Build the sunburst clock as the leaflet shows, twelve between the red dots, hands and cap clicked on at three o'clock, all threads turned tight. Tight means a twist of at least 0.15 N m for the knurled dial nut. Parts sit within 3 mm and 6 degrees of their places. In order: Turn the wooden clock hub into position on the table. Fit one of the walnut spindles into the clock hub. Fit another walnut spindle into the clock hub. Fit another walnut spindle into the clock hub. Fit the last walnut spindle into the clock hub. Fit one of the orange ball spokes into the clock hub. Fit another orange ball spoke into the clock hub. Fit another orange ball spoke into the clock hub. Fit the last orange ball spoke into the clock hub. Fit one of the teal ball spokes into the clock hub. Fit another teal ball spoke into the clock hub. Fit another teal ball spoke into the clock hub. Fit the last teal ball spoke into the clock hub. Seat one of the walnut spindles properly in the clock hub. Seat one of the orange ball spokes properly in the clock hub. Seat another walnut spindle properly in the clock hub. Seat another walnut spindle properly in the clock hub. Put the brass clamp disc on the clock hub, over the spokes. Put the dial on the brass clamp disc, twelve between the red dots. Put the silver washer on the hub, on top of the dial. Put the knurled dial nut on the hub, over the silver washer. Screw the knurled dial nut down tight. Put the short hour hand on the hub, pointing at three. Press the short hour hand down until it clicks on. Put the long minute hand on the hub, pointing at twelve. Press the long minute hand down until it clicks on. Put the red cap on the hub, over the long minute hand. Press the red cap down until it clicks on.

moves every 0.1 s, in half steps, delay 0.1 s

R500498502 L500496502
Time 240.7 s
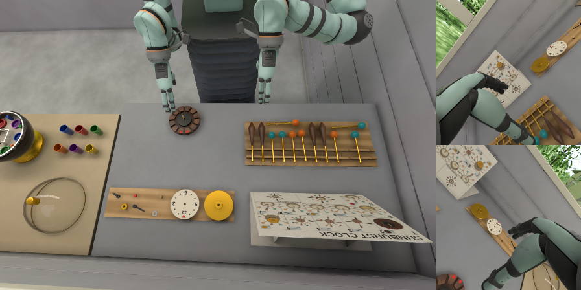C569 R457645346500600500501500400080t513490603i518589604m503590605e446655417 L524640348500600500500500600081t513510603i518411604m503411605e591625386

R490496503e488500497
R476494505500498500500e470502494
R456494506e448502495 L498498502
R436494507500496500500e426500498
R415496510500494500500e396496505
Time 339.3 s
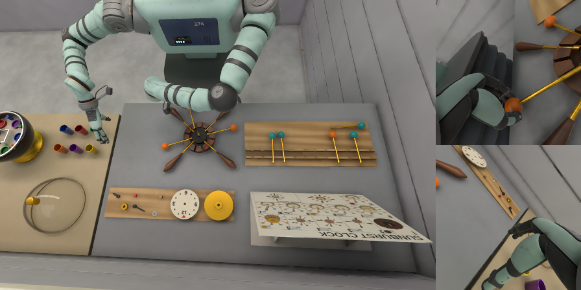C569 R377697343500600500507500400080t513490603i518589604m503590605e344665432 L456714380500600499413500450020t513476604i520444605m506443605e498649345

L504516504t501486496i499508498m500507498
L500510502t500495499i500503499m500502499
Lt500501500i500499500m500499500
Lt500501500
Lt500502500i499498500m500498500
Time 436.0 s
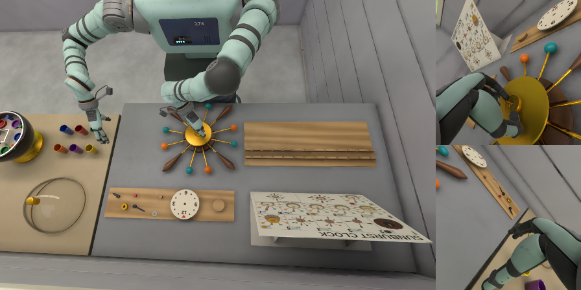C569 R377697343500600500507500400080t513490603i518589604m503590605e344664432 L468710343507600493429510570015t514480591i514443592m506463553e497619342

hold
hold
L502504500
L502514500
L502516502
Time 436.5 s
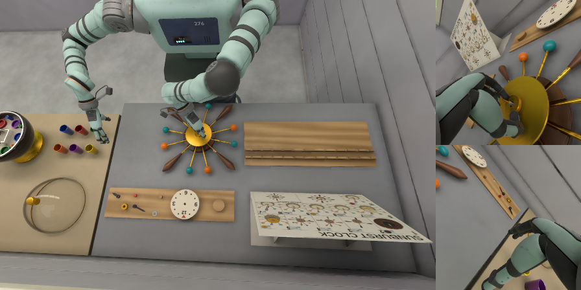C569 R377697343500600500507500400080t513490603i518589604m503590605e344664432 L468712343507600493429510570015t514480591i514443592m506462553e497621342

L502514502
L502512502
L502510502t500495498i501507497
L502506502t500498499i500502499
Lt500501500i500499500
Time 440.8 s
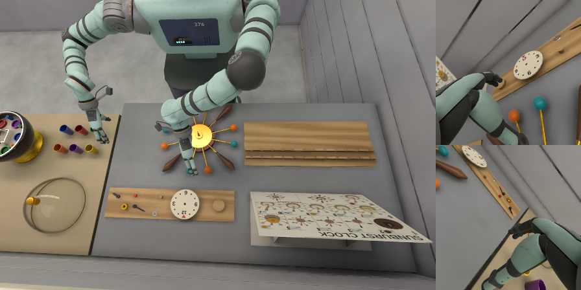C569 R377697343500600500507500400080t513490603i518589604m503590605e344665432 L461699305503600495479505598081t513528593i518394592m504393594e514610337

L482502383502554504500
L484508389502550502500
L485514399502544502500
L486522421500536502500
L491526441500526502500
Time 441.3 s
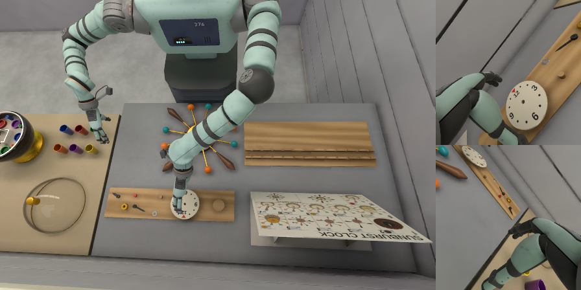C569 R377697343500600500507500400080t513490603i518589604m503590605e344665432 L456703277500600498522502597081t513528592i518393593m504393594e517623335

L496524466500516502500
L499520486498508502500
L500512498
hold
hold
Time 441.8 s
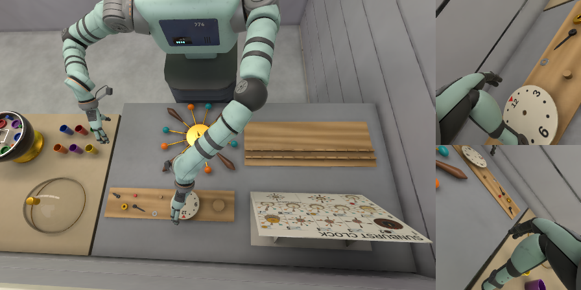C569 R377697343500600500507500400080t513490603i518589604m503590605e344665433 L455708272500600498530502595081t513528592i518393593m504393594e515630336

hold
L502512502
L502526504
L502532504
L502532504
L502526504500500502500
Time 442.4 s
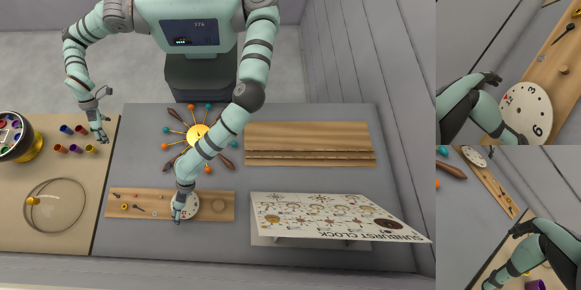C569 R377697343500600500507500400080t513490603i518589604m503590605e344665432 L455714272500600498530502595081t513528592i518394593m504393594e514636337

L502520504
L504510502
hold
L502496502
Lt500498502i500503502m500503502
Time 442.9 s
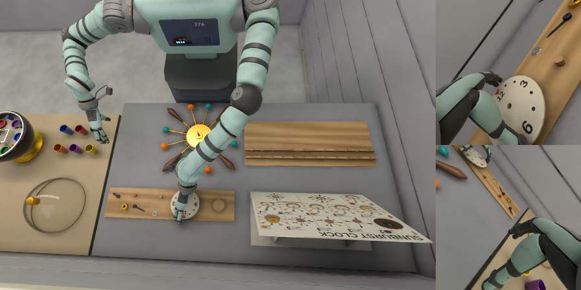C569 R377697343500600500507500400080t513490603i518589604m503590605e344665432 L455718272499600498530502595081t513528592i518394593m504393594e513638337

Lt500493506i500509506m500509506
Lt500489508i500512509m500513509
Lt500490507i500511508m500512508
Lt500494503i500505503m500505503
Lt500501499i500504501m500500499
Lt500499499i500505501m500501498
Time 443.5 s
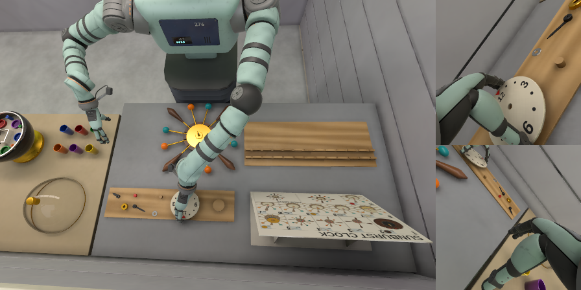C569 R377697343500600500507500400080t513490603i518589604m503590605e344665432 L455718272499600498530502595081t513522597i518402600m504403602e513638337

hold
Lt500494503i500506503m500504502
Li500507503
hold
Lt499496501
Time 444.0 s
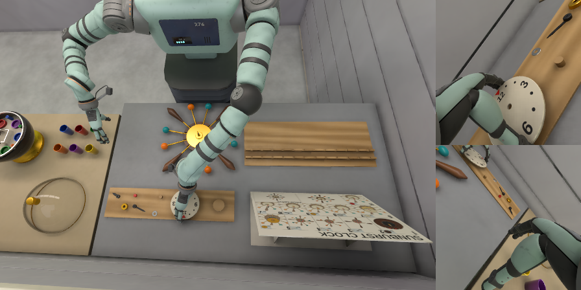C569 R377697343500600500507500400080t513490603i518589604m503590605e344665432 L455718272499600498530502595081t513521597i518403600m504403602e513638337

hold
hold
L502490504
L502482504
L502476502
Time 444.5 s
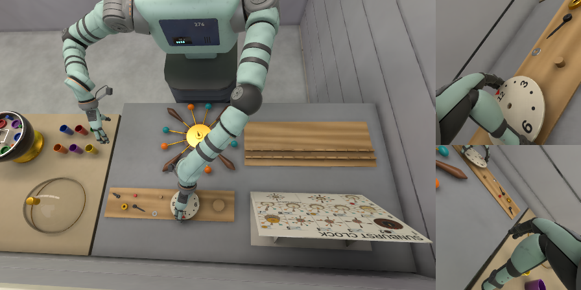C569 R377697343500600500507500400080t513490603i518589604m503590605e344665432 L455717272499600498530502595081t514519598i518402599m504402602e514637337

L504470504500498500500
L503462514500496500500
L505458524500492500500
L510456543500486500500t498499501i500508504
L513458563500480500500
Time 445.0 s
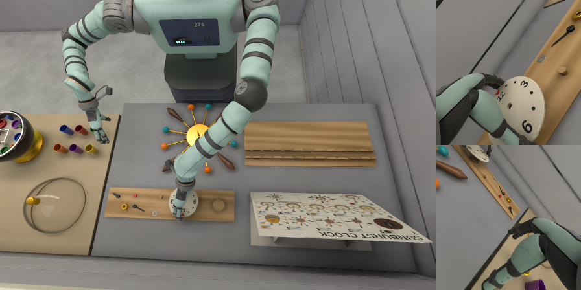C569 R377697343500600500507500400080t513490603i518589604m503590605e344665433 L456708275499600498525503597081t514519598i518402599m504402602e517626335

L514468577502476500500
L516478585502472498500
L516484587502472498500
L516490587500472498500
L516494587500470498500e488482505
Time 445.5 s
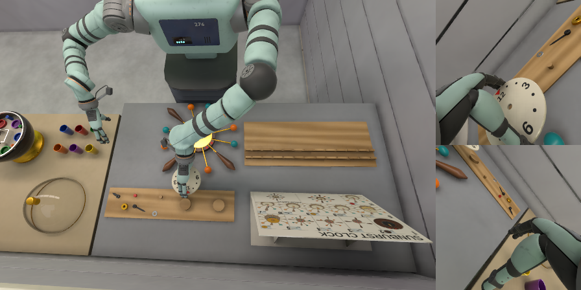C569 R377697343500600500507500400080t513490603i518589604m503590605e344665432 L459702297499600497501503600081t512520598i518403600m504403602e518613336

L516496587502470500500e484488505
L516496589502470500500
L516498589502472498500
L516500587502472498500
L516500587502470498500
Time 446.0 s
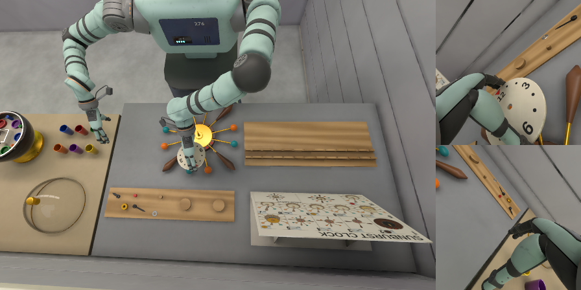C569 R377697343500600500507500400080t513490603i518589604m503590605e344664432 L463701320500600497474502597081t512520598i518403600m504403602e512609338

L514498581502472498500
L512498571502476500500t500497501i499507503m500503500
L511500559500480500500
L510502549500484498500
L506502534502490498500
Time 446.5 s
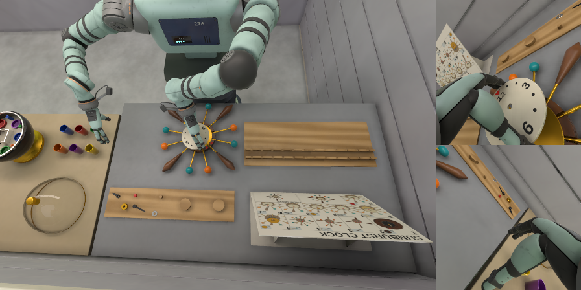C569 R377697343500600500507500400080t513490603i518589604m503590605e344664432 L466702339501600498453502588081t513520598i518402600m504402601e505610340

L505500522502494500500
L503498512
hold
L502498502
hold
hold
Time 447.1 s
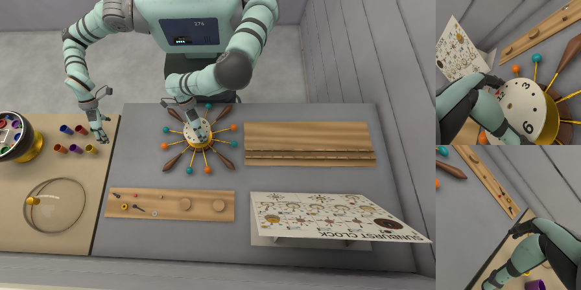C569 R377697343500600500507500400080t513490603i518589604m503590605e344664432 L467702343501600499449502586081t513520598i518402600m504402601e504611340

L502500502494500506500
L502504502489500511500e504512496
L504506502489498513500
L504506502489498511500
L502514502492500508500
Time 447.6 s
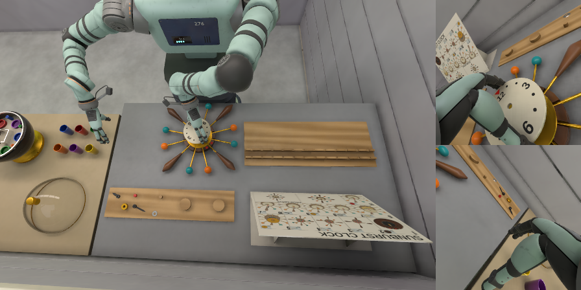C569 R377697343500600500507500400080t513490603i518589604m503590605e344664432 L467704342493599491449504586081t513520598i518402600m504402601e504613339

L502522502
L502524502
L502520502
L502514502
L502510502
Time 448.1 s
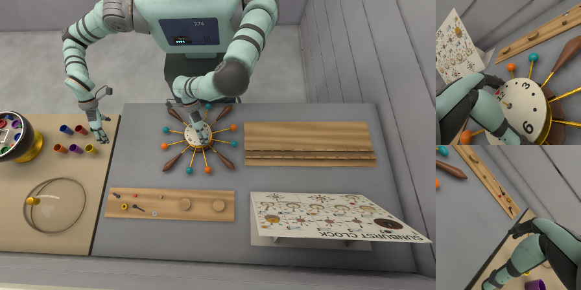C569 R377697343500600500507500400080t513490603i518589604m503590605e344664432 L467710343491599489449505586081t513520598i518402600m504402601e503618339

L502504502
L502500502m501504501
hold
hold
L502504502
L502512502
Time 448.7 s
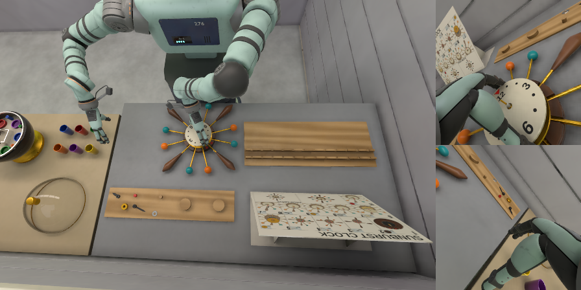C569 R377697343500600500507500400080t513490603i518589604m503590605e344664432 L467711343491599489449505586081t513520598i518402600m504402601e502619339

L500512502
L500510502t497498501i499505502m500503501
Lt500499500i500502501m500501500
Lt501501500i500499500m500499500
Lt501501499i500499499m500499499
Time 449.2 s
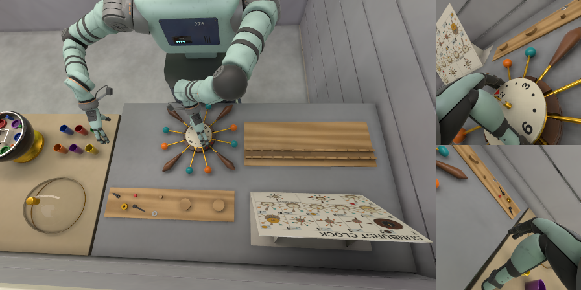C569 R377697343500600500507500400080t513490603i518589604m503590605e344664432 L467715343491599489449505586081t512520598i518401599m504401601e502621340

Lt500502498i500499499m500498498
L502498500t499503498i500499499m500498498
Lt498506496i500493494m500495496
Lt500509491i500489488m500493494
Lt501507493i500490489
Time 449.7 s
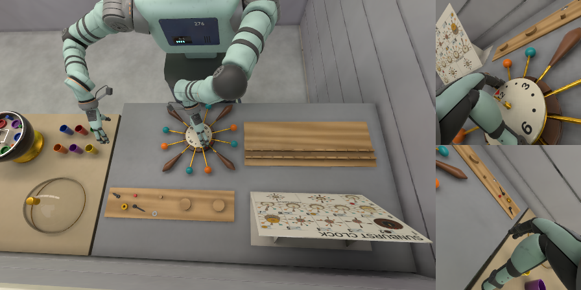C569 R377697343500600500507500400080t513490603i518589604m503590605e344664432 L467715342491599489449505586081t511525595i518398598m504397598e502621340

Lt501502498i500496495
L502494502t501499502i500500499
L502482502i500502502
L502468502t500499501i500502502
L502452500
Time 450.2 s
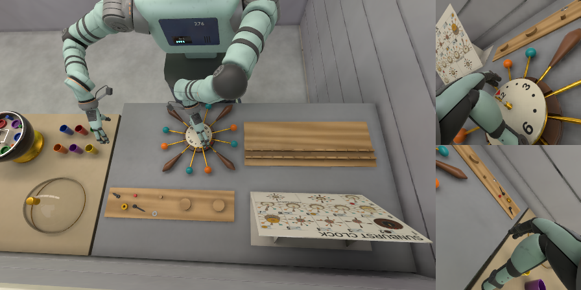C569 R377697343500600500507500400080t513490603i518589604m503590605e344664432 L467712343491599489449505586081t513529592i518392591m504392593e502618340

L502440502
L502444502
L502456502e516472499
L502474500
hold
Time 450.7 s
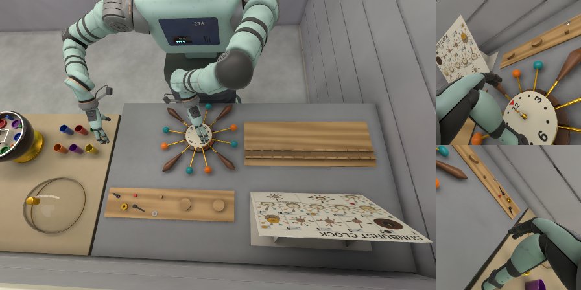C569 R377697343500600500507500400080t513490603i518589604m503590605e344665432 L467700343491599489449505586081t513529592i518393592m504392593e506609340

hold
hold
hold
Ri499500500m500494500
Ri497500500m500472495
Ri496500500m501453477
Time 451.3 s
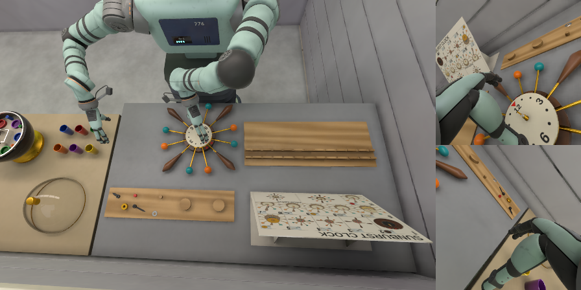C569 R377697343500600500507500400080t513490603i517589604m503581605e344664432 L467699342491599489449505586081t513529592i518393592m504392593e506609340

Ri496500500m502456463
Rm503475466
Rm502492480
Rm500498493
Rm500499495
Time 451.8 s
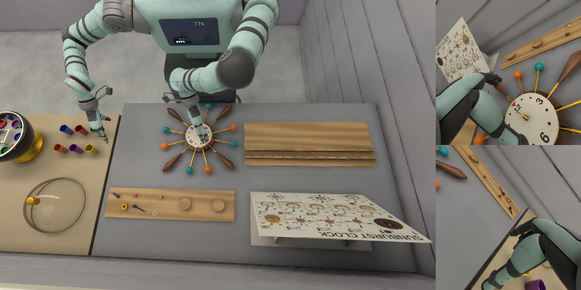C569 R377697343500600500507500400060t513489603i513588604m505537566e344664432 L467699342491599489449505586081t513529592i518393592m504392593e506609340

R504496500t500502501i500497501 L502494502
R511494489498498500500t500508501i500492499 L502476502
R519494473t500511498i500488493 L504454500
R530494451500496500500t500512494i500488489 L506438500
R543494432500494500500i500490487 L510426499
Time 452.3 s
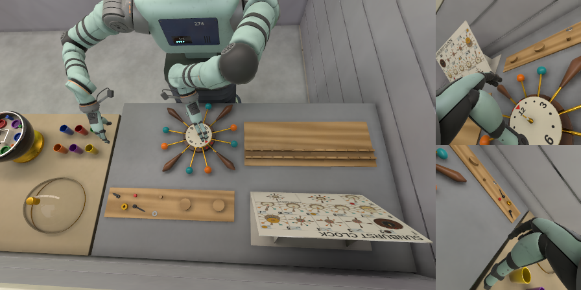C569 R381697337500600500509500400043t512499602i513574599m505537563e344666424 L467691342491599489449505586081t513529592i518393592m504392593e508602341

R554494415500494500500i500490492 L516406495
R561494403498494500500t497498492i501491496e532530379 L524390491
R565492397498494500500i500497499e546532380 L535386488502500498500
R565492397498492500500t499499488i501497500e554524385 L547390484
R565494399498492500500t499506492i500498500e562518391 L559396481502498498500
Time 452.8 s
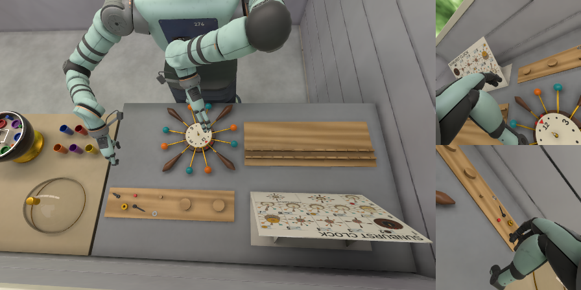C569 R396696310500600500515500401031t513507596i513564591m505537563e353671392 L475663339492599490449504586081t513528592i518393592m504392593e527581348

R565498399498492500500t500510494 L569402477
R565500397498492500500t500507500i501492498m500500499 L578412470502498498500
R567504397498492500500t500497500i500499500m499500500 L588424466
R565510399498494500500t500501499i500501500 L596436465502498496500
R563518401498494500500t500506497i500497499m500500499 L602446463502496496500
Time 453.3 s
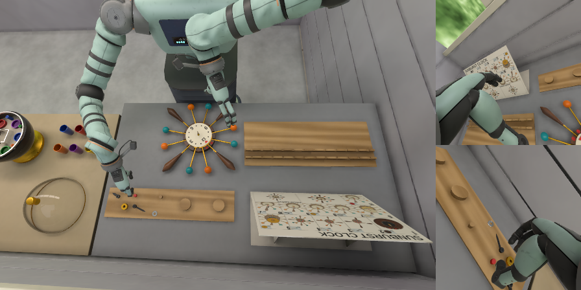C569 R414698282500600501522501402023t513512592i514560591m505536562e373671366 L497641331493599492448503585081t513528592i518393592m504392593e558572363

R557530411496494500500t502518494i503486494m501500497 L606456461
R548540426496494500500t501502500i500502501m501500500 L608464459502498496500
R535546450t500497501m500500501 L608472459502498496500
R519548471498498498500 L610478458502496496500
R509540486 L610486458502496494500
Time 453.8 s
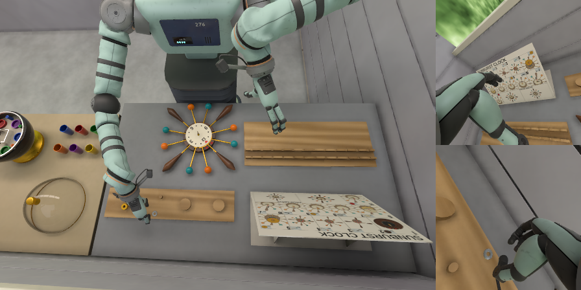C569 R425710264500600500526500404017t514518590i514561592m505536562e391668354 L527632319494600495446501584081t513528592i518393592m504392593e582580379

R502528498498500500500 L610490458
R500514502 L610494458502498496500
L612498458502496496500
L612500456502496494500
L610500456
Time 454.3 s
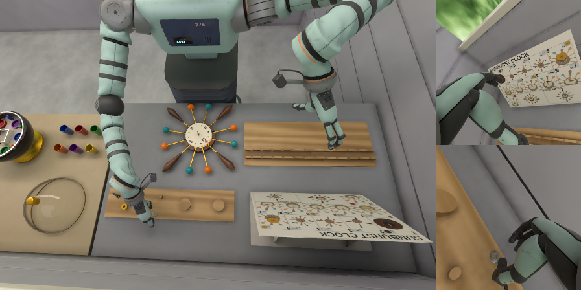C569 R426714263500600500526500404019t513517590i514562592m505537562e393668354 L558631308497600498444500583081t513528592i518393592m504392593e592591388

L602498459500498496500
L592498465500498496500
L576498472500498496500
L559498477500498496500
L539498484500498496500e493492488
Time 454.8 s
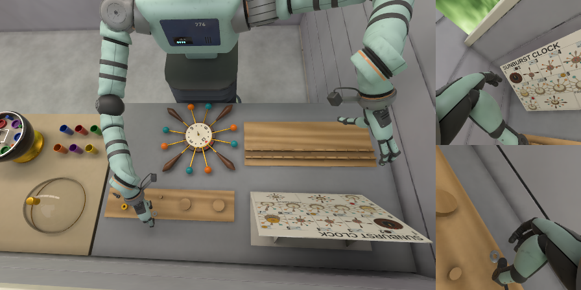C569 R426714263500600500526500404019t513517590i514562592m505537562e393668354 L582632299498600500443499582081t513528592i518393592m504392593e594594389

L525498489
L510498497
R498498504 L502498502
hold
hold
hold
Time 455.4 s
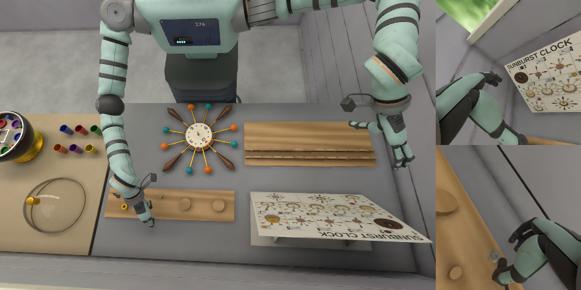C569 R426714263500600500526500404019t513517590i514562592m505537562e393668354 L586632297500600500443500582081t513528592i518393592m504392593e594593389

hold
R498496502 L496496502
R496496502 L494494502
L494494504
hold
R498496504
hold
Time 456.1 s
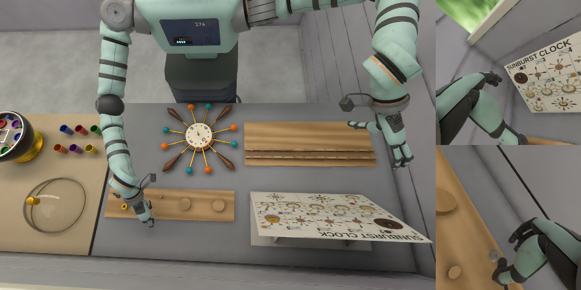C569 R426714263500600500526500404019t513517590i514562592m505537562e392668354 L585632297500600500443500582081t513528592i518393592m504392593e594593389

R498500502
R500516502
R500530504
R500532504
R498526504
R498514504
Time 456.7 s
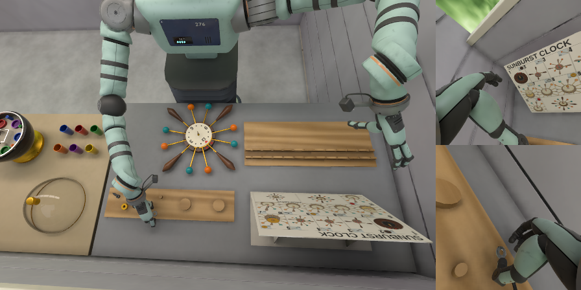C569 R426720263500600500526500404019t513517590i514562592m505537562e394670355 L585632297500600500443500582081t513528592i518393592m504392593e594593389

hold
hold
Rt501503500i500497500
Rt501505500i500495500
hold
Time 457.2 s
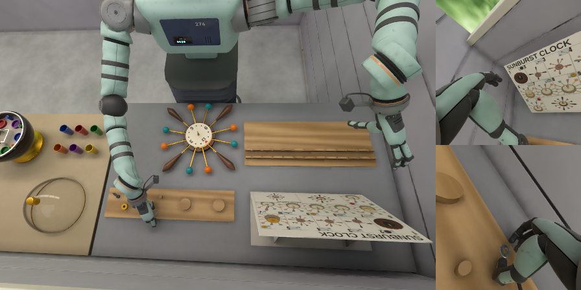C569 R426721263500600499526499404018t514518590i514561591m505537562e395670355 L585632297500600500443500582081t513528592i518393592m504392593e594593388

Ri500496501
Rt500502500i500496501
Ri500496500
Rt500502500i500495500
Rt500503500i500495500
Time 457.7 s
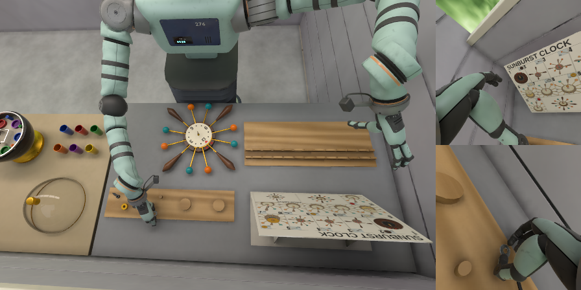C569 R426721263500600499526499404010t514523590i515554591m505537562e395670355 L585632297500600500443500582081t513528592i518393592m504392593e594593388

Rt500503500
Rt500499500i500499500
Rt500502499i500498499m500500499
Rt501503498i501497498m500500497
R498498504
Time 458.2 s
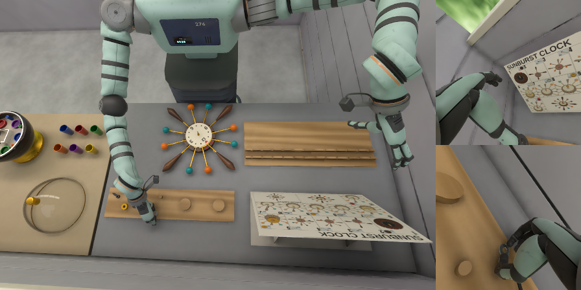C569 R426721263500600499526500404007t514524590i515552591m505537561e395670355 L585632297500600500443500582081t513528592i518393592m504392593e594593388

R498490504i501496499m500500497
R500486502t500503499m500500497
R500488502
hold
Rm500500497
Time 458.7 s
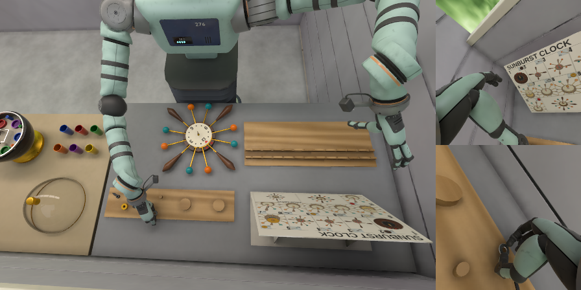C569 R426720263500600500526500404007t514524590i515552592m505537557e394670355 L585632297500600500443500582081t513528592i518393592m504392593e594593389

hold
R498494504
R498486504
R500474504
R503456510500498500500
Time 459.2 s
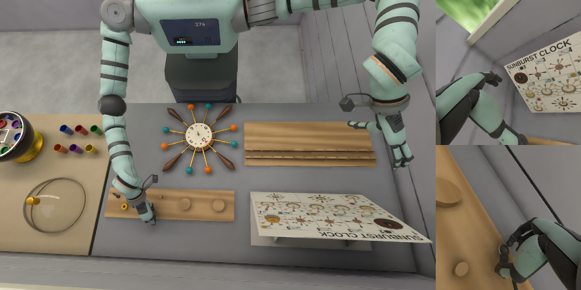C569 R426717263500600500526500404007t514524590i515552592m505537554e393669355 L585632297500600500443500582081t513528592i518393592m504392593e594593389

R509442524500494498500
R525442555500484498500
R542448582500476500500
R551462599502472500500
R557474607502470500500
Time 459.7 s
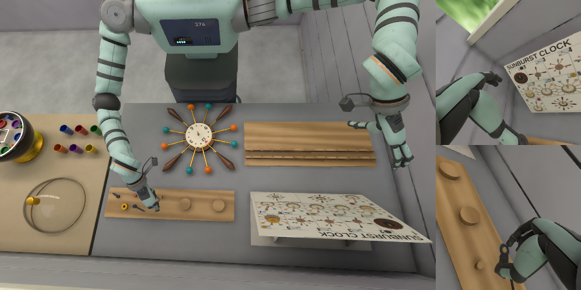C569 R434704279500600499541499409007t514524591i515552592m505537554e384674362 L585632297500600500443500582081t513528592i518393592m504392593e594593389

R556484611502468500500
R558490611502468498500
R558496611502468498500
R558498613502468498500
R560498613502466500500
